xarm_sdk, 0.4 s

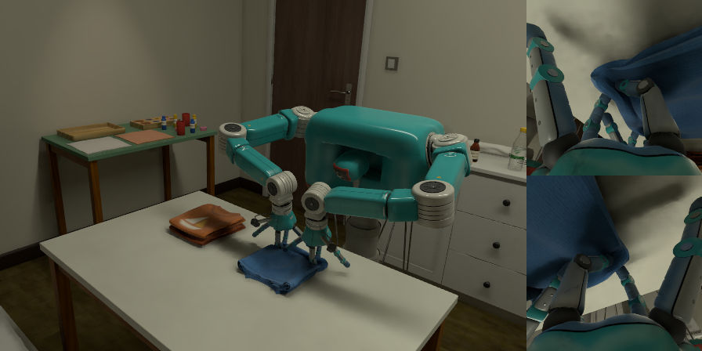R 391 -72 20, -16 -5 -99, -94 -31 17, 10, tips 0 -11 122, 96 0 109, 0 12 124, -96 0 109. L 394 57 20, -18 -5 -98, 94 30 -18, 9, tips 0 11 122, 93 0 112, 0 -12 125, -96 0 109. Base. Camera 1322 646 655, -71 -62 -33, -66 75 3
right.set_servo_cartesian([391.4, -71.7, 19.8, 170.2, 0.1, -72.0])
right.set_gripper_position(68)
right.move_thumb(0.0, -11.1, 122.0)
right.move_index(95.7, 0.0, 108.8)
right.move_middle(0.0, 12.4, 124.3)
right.move_ring(-96.1, 0.0, 108.5)
left.set_servo_cartesian([394.4, 56.5, 19.7, -169.4, 0.0, 107.6])
left.set_gripper_position(62)
left.move_thumb(0.0, 10.9, 122.2)
left.move_index(92.6, 0.0, 111.7)
left.move_middle(0.0, -11.8, 124.5)
left.move_ring(-96.2, 0.0, 108.6)
base.move(0.0, 0.0, 0.0)

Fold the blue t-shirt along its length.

right.set_servo_cartesian([392.4, -72.9, 16.7, 170.9, 0.1, -72.4])
right.set_gripper_position(0)
right.move_thumb(0.0, -5.0, 123.5)
right.move_index(95.3, 0.0, 108.7)
right.move_middle(0.0, 1.8, 125.3)
right.move_ring(-96.4, 0.0, 108.3)
left.set_servo_cartesian([396.0, 57.6, 17.6, -170.2, -0.3, 107.6])
left.set_gripper_position(0)
left.move_thumb(0.0, 6.9, 123.4)
left.move_index(96.1, 0.0, 108.3)
left.move_middle(0.0, -7.4, 123.0)
left.move_ring(-96.2, 0.0, 108.8)
base.move(0.1, 0.0, 0.0)
